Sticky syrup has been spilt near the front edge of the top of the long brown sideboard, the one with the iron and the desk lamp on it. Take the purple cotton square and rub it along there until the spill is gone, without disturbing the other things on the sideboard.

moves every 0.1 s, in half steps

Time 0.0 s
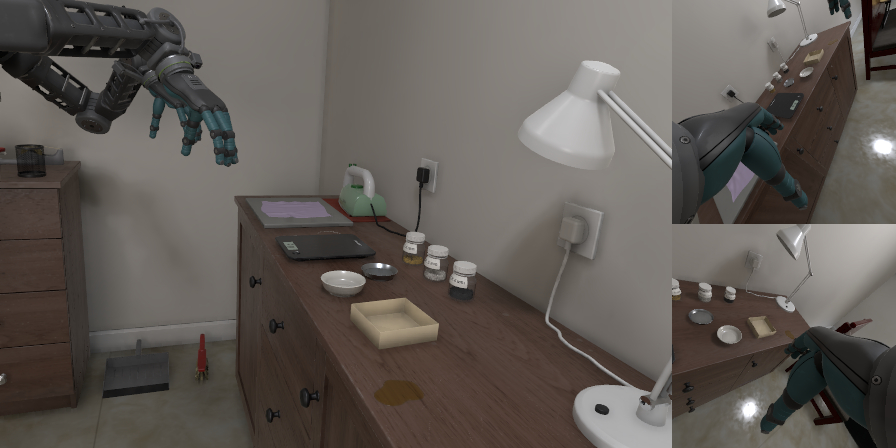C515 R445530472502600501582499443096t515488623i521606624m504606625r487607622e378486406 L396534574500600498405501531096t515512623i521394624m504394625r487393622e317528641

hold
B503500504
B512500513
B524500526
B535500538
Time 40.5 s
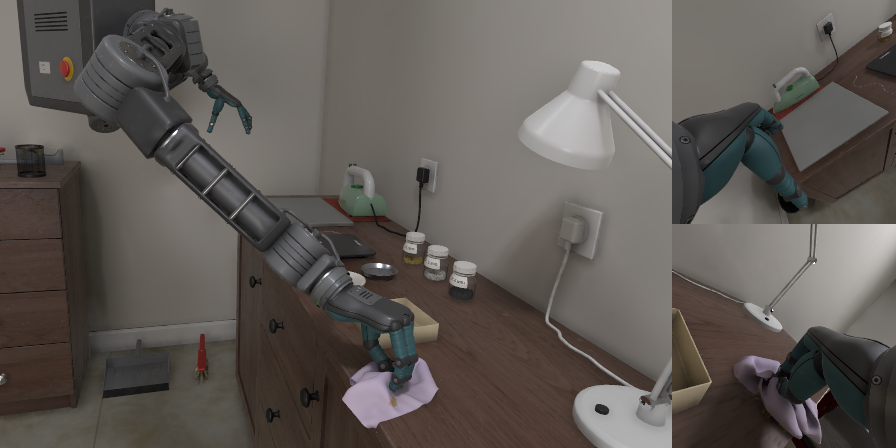C515 R528591401534591479578459452000t514534623i521546624m503544624r488547622e424501437 L418534646502600498404501473096t515512623i521394624m504394625r487393622e315529657

R506454482
R507434470
R506422457
R501424442
R496434429
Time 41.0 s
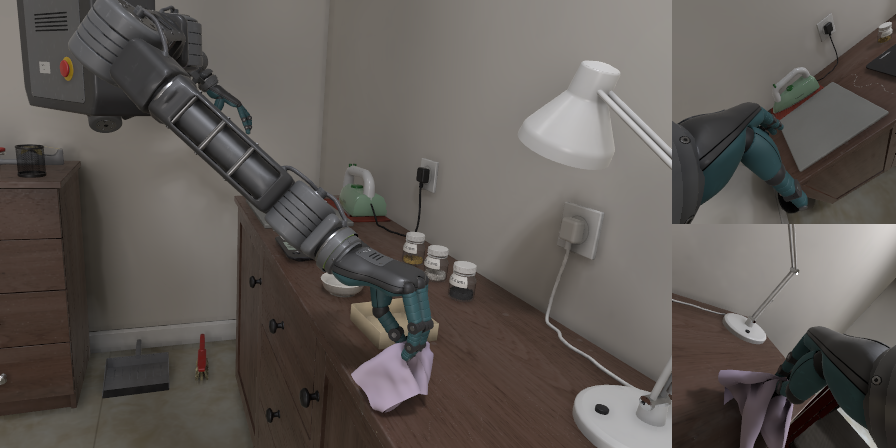C515 R529572390534591478578459452000t514534623i521546624m503544624r488547622e424488434 L418534646502600498404501473096t515512623i521394624m504394625r487393622e315529657

R489446418
R485456417
R485466428
R489476443
R495488470
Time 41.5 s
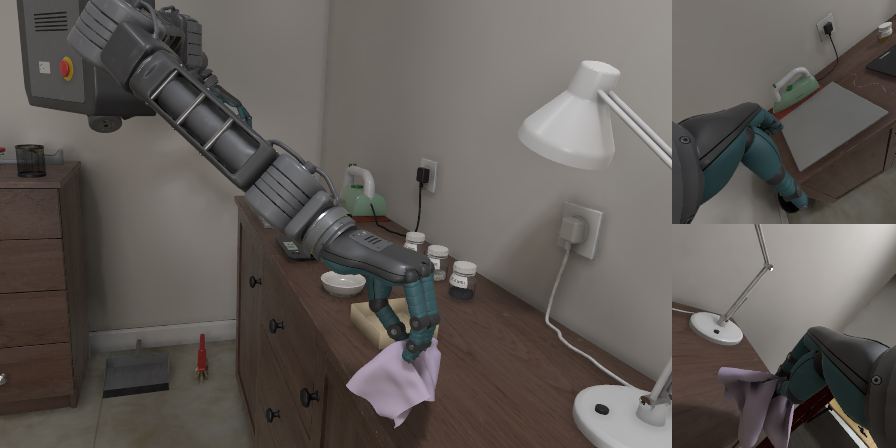C515 R526562371534591478578460452000t514534623i521546624m503544624r488547622e424485434 L418535646502600498404501473096t515512623i521394624m504394625r487393622e315529657

R498496492
hold
hold
hold
hold
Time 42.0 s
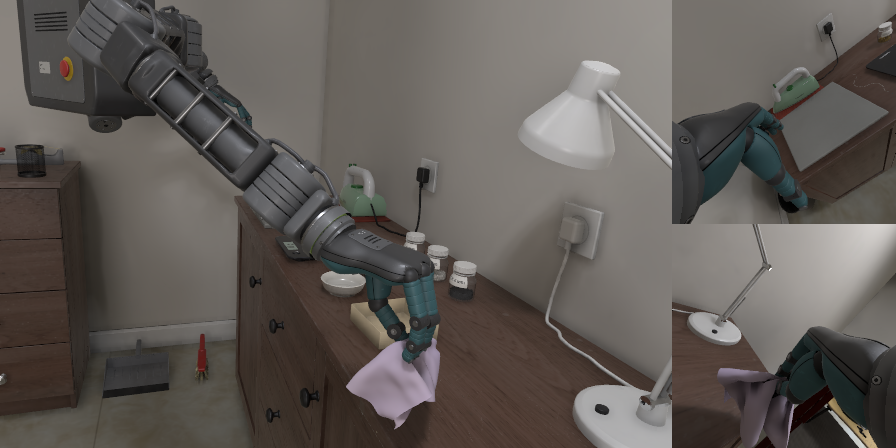C515 R526562371534591478578459452000t514534623i521546624m503544624r488547622e424485434 L418534646502600498404501473096t515512623i521394624m504394625r487393622e315529657

hold
hold
hold
hold
hold
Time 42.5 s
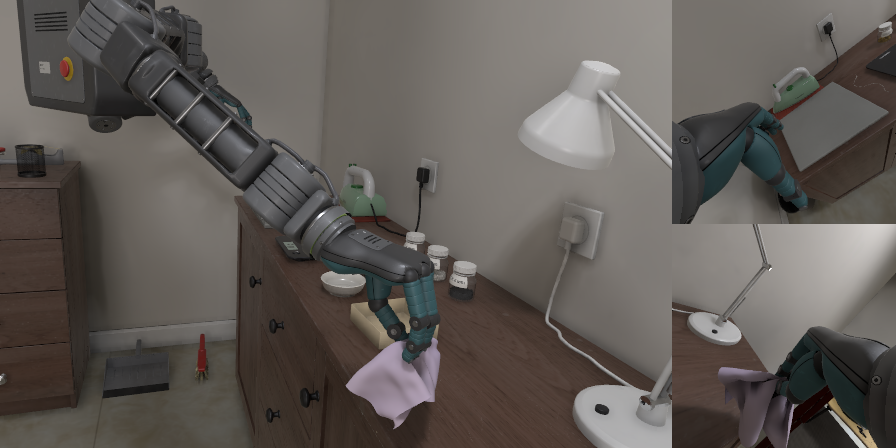C515 R526562371534591478578459452000t514534623i521546624m503544624r488547622e424486434 L418534646502600498404501473096t515512623i521394624m504394625r487393622e315529657

hold
hold
hold
hold
hold
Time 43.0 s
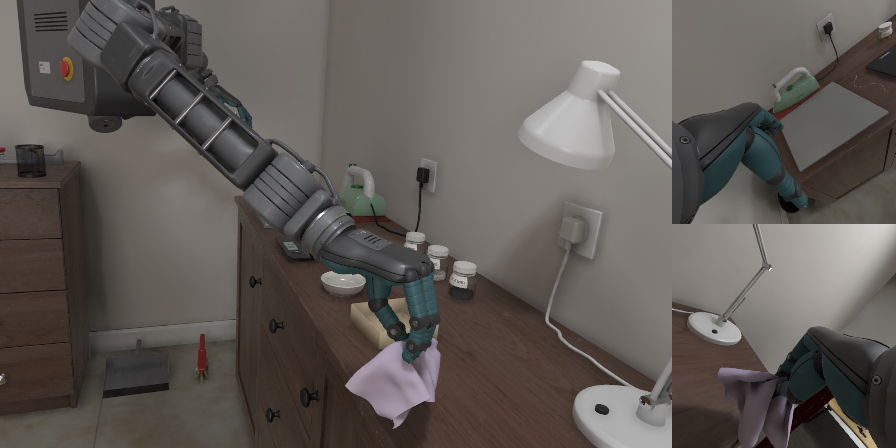C515 R526562371534591478578459452000t514534623i521546624m503544624r488547622e424486434 L418534646502600498404501473096t515512623i521394624m504394625r487393622e315529657

hold
R493504524
R486506553
R481510574e473464498 Le500500500
R479512583e486446501
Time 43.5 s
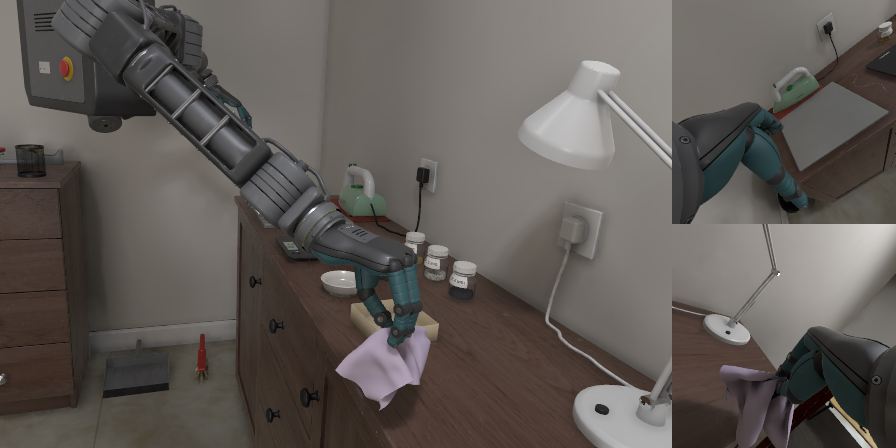C515 R523563381534591478577459452000t514534623i521546624m503544624r488547622e419481434 L418535646502600498404501473096t515512623i521394624m504394625r487393622e315529657

R479512587e497444503
R479514585e507450504
R489526583e526466504
R501542576e535494502
R520558557e543524500
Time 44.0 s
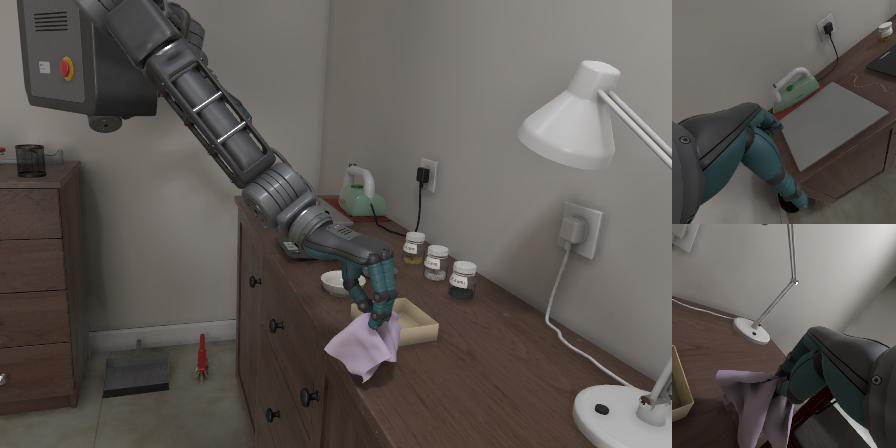C515 R520570403535591478577459452000t514534623i521546624m503544624r488547622e423471435 L418534646502600498404501473096t515512623i521394624m504394625r487393622e315529657

R532568540e545550500
R535568525e544556502
R528562516e538554505 Le502502500
R521552509e530550505
R516542507e514544505
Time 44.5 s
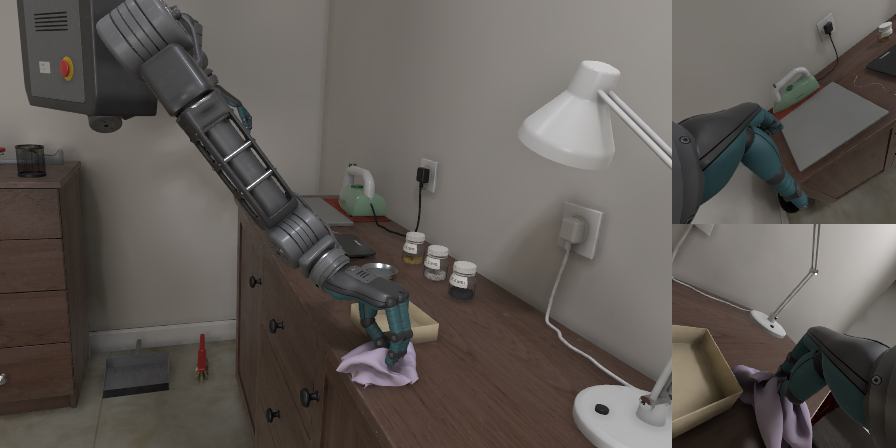C515 R528588410535591478577459452000t514534623i521546624m503544624r488547622e433485435 L418534646502600498404501473096t515512623i521394624m504394625r487393622e315529657

R509524502
hold
R500500500
hold
R500500500
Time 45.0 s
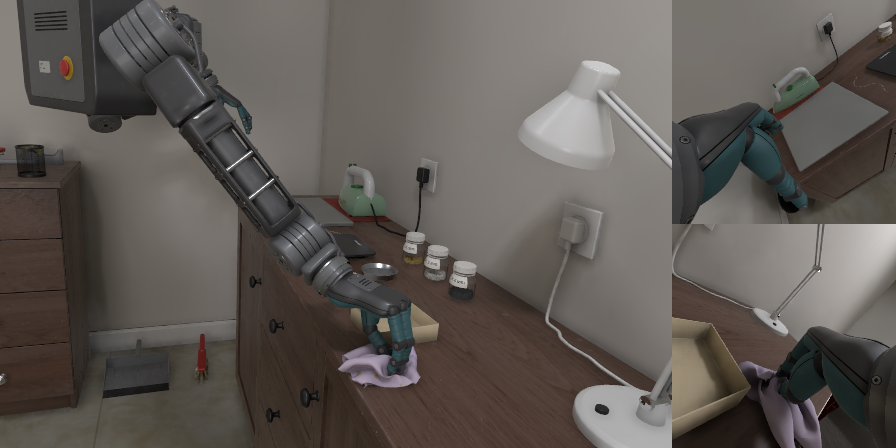C515 R528590410535591478578459452000t514534623i521546624m503544624r488547622e434488436 L418535646502600498404501473096t515512623i521394624m504394625r487393622e315529657

R501500496
R504500489
R505502486
R504502489
R501502498
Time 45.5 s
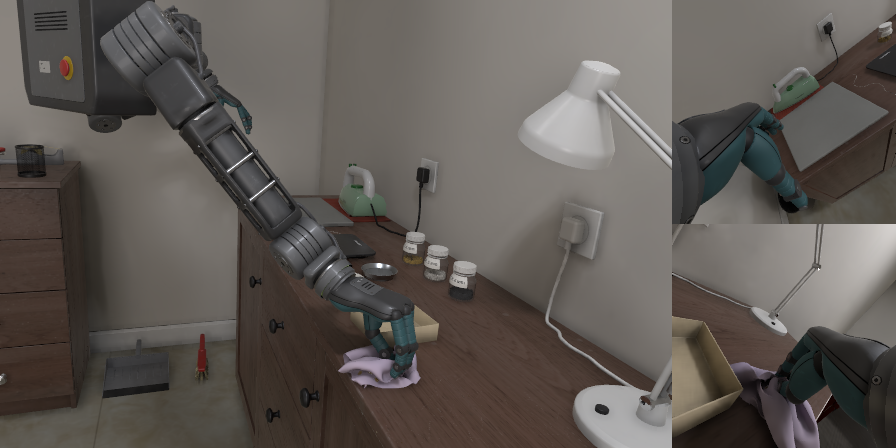C515 R529590408535591478578459452000t514534623i521546624m503544624r488547622e434489436 L418534646502600498404501473096t515512623i521394624m504394625r487393622e315529657

R497502505
R496502511
R495502512
R499502504
R502502491
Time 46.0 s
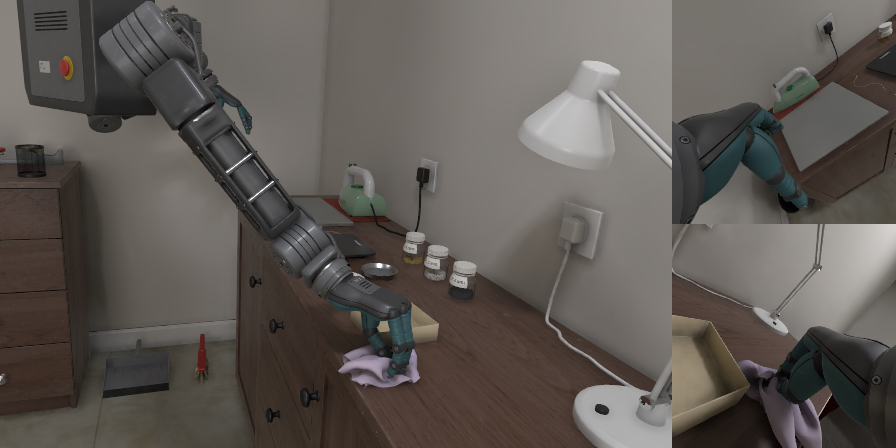C515 R529591409535591478578459452000t514534623i521546624m503544624r488547622e434489436 L418534646502600498404501473096t515512623i521394624m504394625r487393622e315529657

R507502484
R507502484
R503502495
R496502507
R493502516
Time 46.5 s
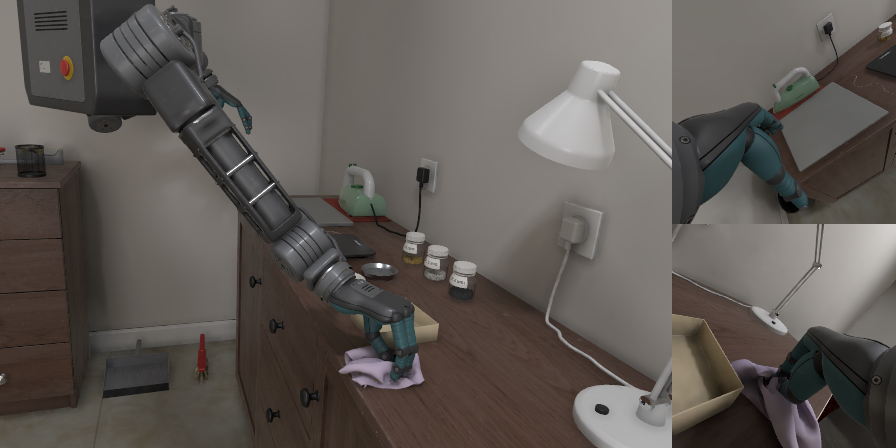C515 R529591408535591478578459452000t514534623i521546624m503544624r488547622e434491436 L418534646502600498404501473096t515512623i521394624m504394625r487393622e315529657

R494502518
R499502504
R504502489
R506502480
R507502478
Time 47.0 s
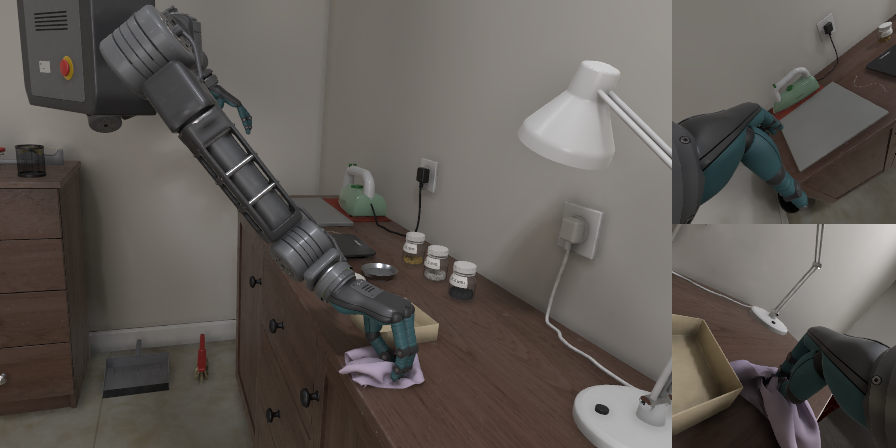C515 R529591408534591479578459452000t514534623i521546624m503544624r488547622e434491436 L418534646502600498404501473096t515512623i521394624m504394625r487393622e315529657

R502502491
R496502509
R492502520
R491502523
R493502516
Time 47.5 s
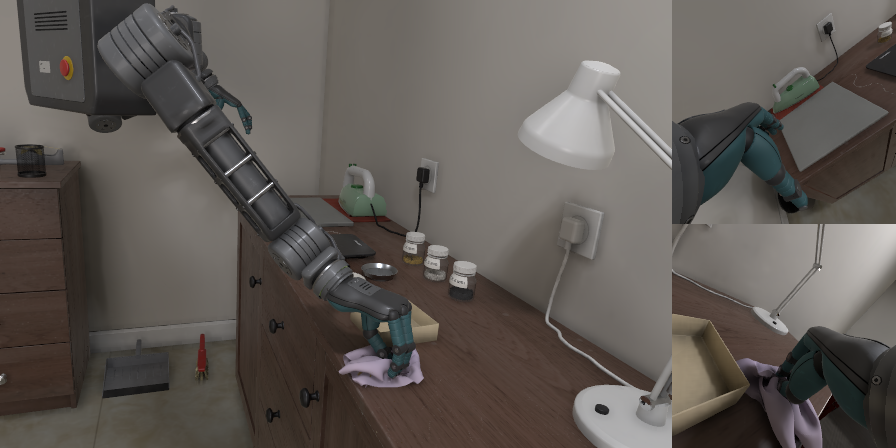C515 R528591410535591478577459452000t514534623i521546624m503544624r488547622e433490436 L418535646502600498404501473096t515512623i521394624m504394625r487393622e315529657

hold
R500502502
hold
R500500500
R503486495
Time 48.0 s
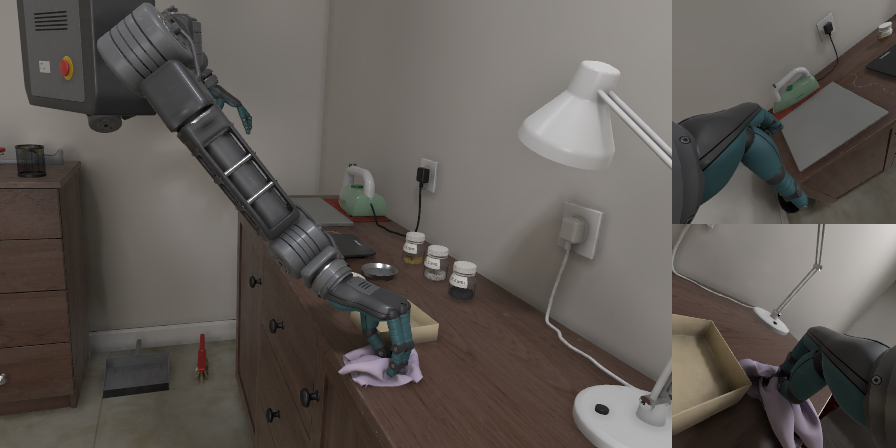C515 R528591410534591478578459452000t514534623i521546624m503544624r488547622e433490436 L418535646502600498404501473096t515512623i521394624m504394625r487393622e315529657

R507466486
R510444471
R508430457
R506428445
R501436436e483468498
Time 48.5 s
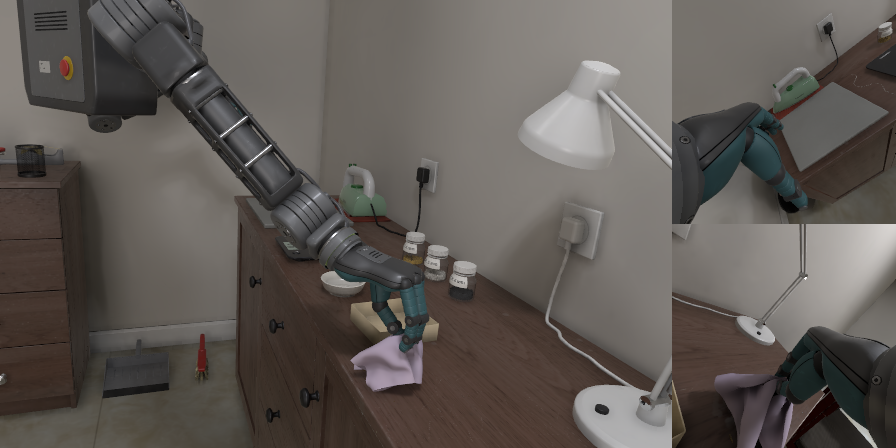C515 R530576401534591478578459452000t514534623i521546624m503544624r488547622e431480435 L418534646502600498404501473096t515512623i521394624m504394625r487393622e315529657

R495448427e483482498
R489460420500500498500e481502496
R486468415e477516497 Le498498500
R484470415
R486474425
